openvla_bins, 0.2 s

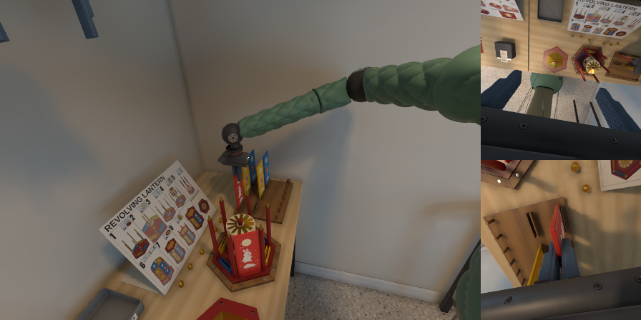R -11 79 970, 9 87 48, -93 -10 36, 5. L -269 -183 311, 10 87 48, 39 -47 79, 110. Base. Camera 710, -9 -87 -48

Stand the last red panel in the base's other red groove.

128 128 128 128 128 128 1 128 128 128 128 128 128 255 128 128 128
